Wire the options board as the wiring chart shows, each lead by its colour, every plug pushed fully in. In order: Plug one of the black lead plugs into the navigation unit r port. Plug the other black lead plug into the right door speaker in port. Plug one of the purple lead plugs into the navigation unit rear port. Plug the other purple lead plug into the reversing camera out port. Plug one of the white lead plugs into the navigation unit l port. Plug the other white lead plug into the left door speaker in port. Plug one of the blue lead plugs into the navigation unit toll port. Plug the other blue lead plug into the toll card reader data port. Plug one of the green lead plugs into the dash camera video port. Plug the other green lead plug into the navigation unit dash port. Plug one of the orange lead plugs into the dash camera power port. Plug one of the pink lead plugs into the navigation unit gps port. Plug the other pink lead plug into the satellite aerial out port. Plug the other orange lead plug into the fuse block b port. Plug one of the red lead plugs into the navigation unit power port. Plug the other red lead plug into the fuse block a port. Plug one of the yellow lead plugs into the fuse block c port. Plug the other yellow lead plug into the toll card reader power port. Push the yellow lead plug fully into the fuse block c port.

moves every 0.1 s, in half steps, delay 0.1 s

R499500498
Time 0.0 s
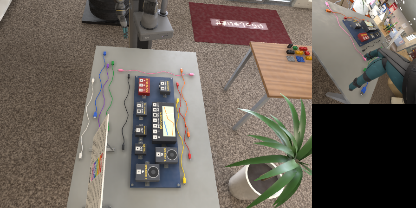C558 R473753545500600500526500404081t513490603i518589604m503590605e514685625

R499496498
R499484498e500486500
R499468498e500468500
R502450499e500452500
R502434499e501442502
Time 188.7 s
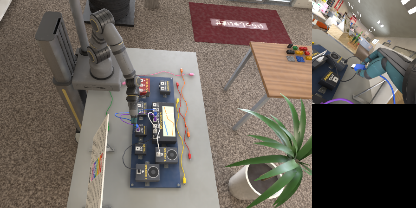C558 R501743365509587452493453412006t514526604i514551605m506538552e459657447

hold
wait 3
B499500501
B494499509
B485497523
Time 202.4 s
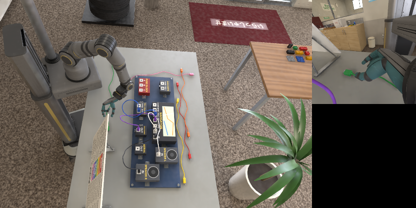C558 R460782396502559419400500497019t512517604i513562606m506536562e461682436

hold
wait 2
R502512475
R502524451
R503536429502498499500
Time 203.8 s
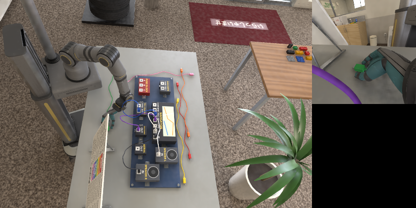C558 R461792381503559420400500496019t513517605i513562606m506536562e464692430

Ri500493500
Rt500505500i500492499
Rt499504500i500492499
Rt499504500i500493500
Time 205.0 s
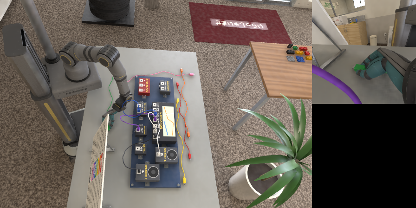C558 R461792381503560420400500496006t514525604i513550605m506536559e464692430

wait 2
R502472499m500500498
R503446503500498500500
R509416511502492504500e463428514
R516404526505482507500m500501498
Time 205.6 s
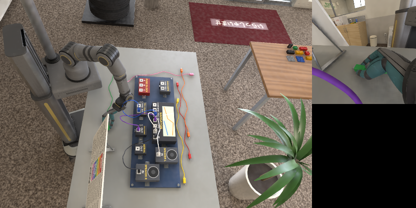C558 R461790381504560420400500496006t513525604i513550605m506537555e463690430

R531410550511466510500
R547422571516450517500t501514495i502487495
R558434586520438520500t502517494i503484494
R564442594520432522500t502519493i503482492
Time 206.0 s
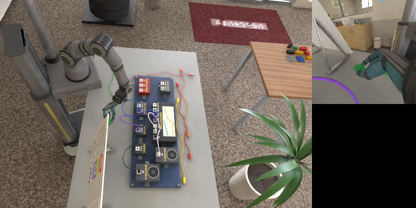C558 R464776387512564424402497482007t513525604i513550605m506538553e457677435

R566446595519430522500t501512497i502489496
R568450595519430522500t501510497
R570450594516428521500
R573452595516428521500t501511497
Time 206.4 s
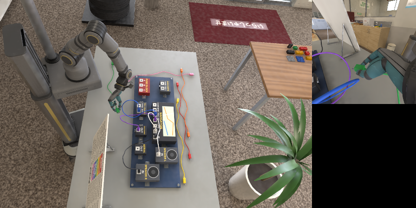C558 R475768401529573438415490449007t513525604i513550605m506538553e450668443

R574454594514428522500
R576454593512428523500
R578456592508428523500
R578456592506426524500
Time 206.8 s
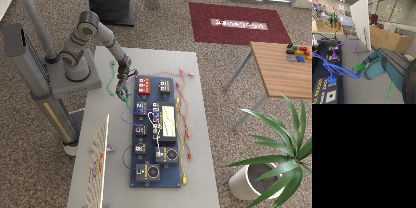C558 R486762416539581457441487421007t513524604i513550605m506538553e442662449

R580460591502426525500
R582462591501426526500
R582464586497428528500
R583466584493430529500
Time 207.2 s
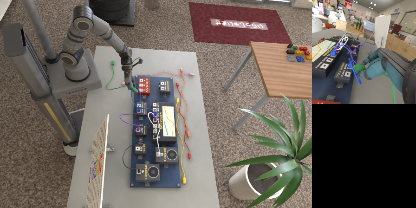C558 R498756430541587475476484404007t513525604i513550605m506538553e436659452

R583470579490430531500
R581474574487430530500t501514496i502487495
R578480568483432531500
R577484564481434532500e526512495
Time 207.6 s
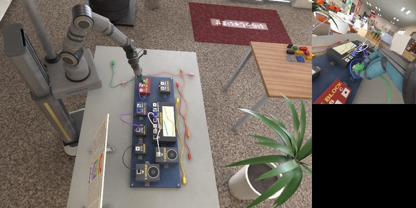C558 R510751442534593485514479403007t513525604i513550605m506538553e436659454

R573490557477434532500t501516495i503484494
R573494551473436534500t501513496i502487495
R570500544471436533500t501516495i502484494
R567504538469438533500t502519494i503482493
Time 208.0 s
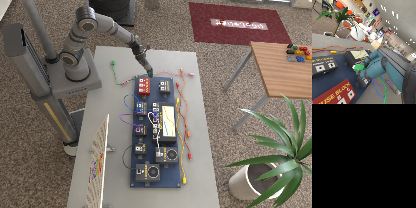C558 R521749451523596484549474417007t513525604i514550605m506538553e441661453

R562510532467440534500t502521492i504480491
R559514524465440535500t502523491i503477489
R556518517465442535500t503525490i501475487
R553522511463442534500t504523491i503477489
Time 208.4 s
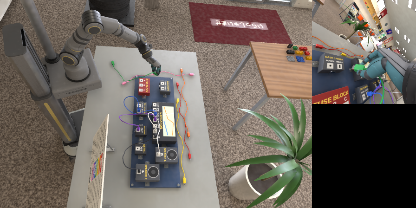C558 R530751456512596474577474441006t512525604i514550605m506538553e447665453

R550528504461444535500t504526490i504475488
R548534499461444535500t504523491i503478489
R543540488460446538500t504520492i503480491
R538548481460448538500t503512496i501488495
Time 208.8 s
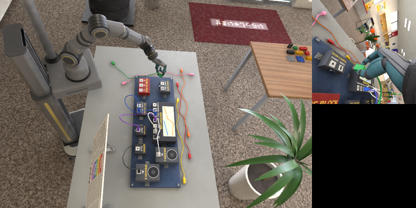C558 R536754457505592460592480467006t512525604i514550605m506538553e453669453

R531562475464456533500t503512497i501489496
R523574477472466526500t502512497
R514578483481478517500t501512497
R507574490
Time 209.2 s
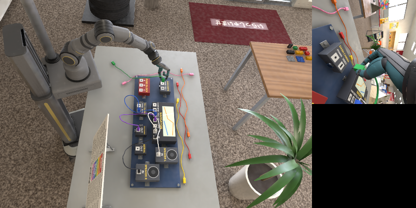C558 R542762454501581442600496496007t514524604i514550605m506538553e459676452

R502552495
hold
R500512500
R500504500
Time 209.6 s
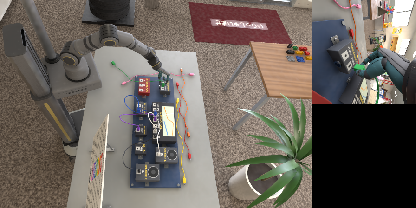C558 R543771452501579438600500502007t514524605i514550605m506538553e463681453

hold
Rt499513496
hold
hold
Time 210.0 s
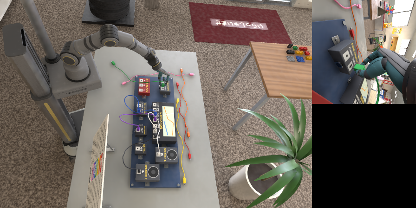C558 R543772452501579438600500502007t514524605i514550605m506538553e464681453

hold
hold
R502502499499498503500
R504506498500494504500
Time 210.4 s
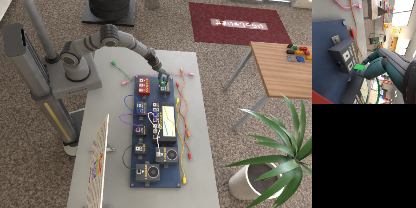C558 R543772452501579438600500502007t513525604i514550605m506538553e464681453

R504508498
R501508497499496503500
R501508497
R500508500
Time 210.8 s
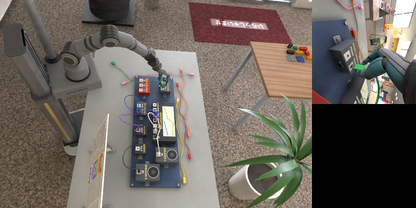C558 R543773452501579438600502504007t513525604i514550605m506538553e464682452

R500510500
R500508500
R500506500
hold
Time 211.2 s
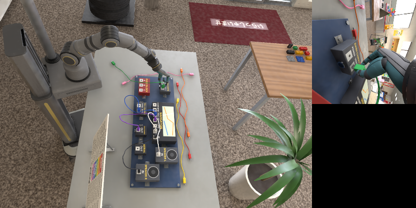C558 R543774452501578438600502504007t513525604i514550605m506538553e465682453

Rt502512497
Rt503515496i502485495
Rt503517494i502483493
Rt503520493i503480492
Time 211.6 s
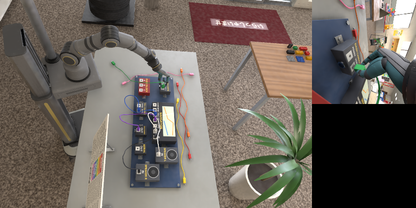C558 R543774452501578438600502504007t512525604i514550605m506538553e465683453

Rt503522492i504478490
Rt504524490i505476488
Rt504525490i504474487
hold
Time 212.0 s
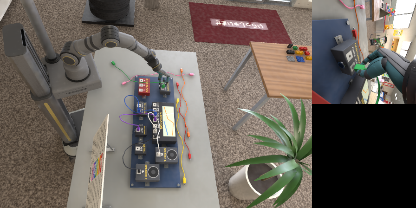C558 R544774452501578438600502504006t513526604i514550605m506538553e465683453

Ri505475487
hold
R499506498
R499508498
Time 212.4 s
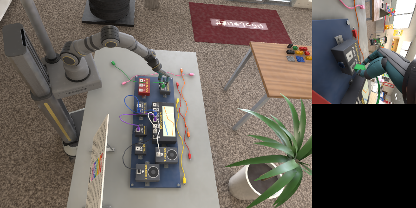C558 R543774452501578438600502504006t513525604i513550605m506538553e465683453

hold
hold
hold
hold
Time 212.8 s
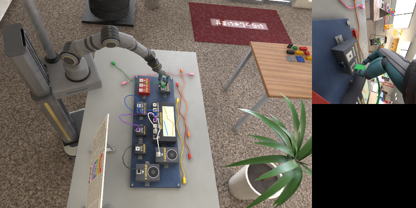C558 R544775452501578438600502504006t512526604i513550605m506538553e465683453

hold
R496510500t505531485i506471483
R496514500t506532484i507470482e504508494
R493518499i507469482
R491520500
R490522498t506530485
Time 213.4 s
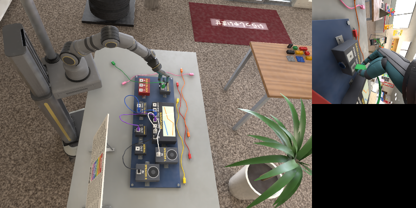C558 R543775452502578438600502504005t512527604i513550605m506538553e465683452

R490522498
R490524498
hold
hold
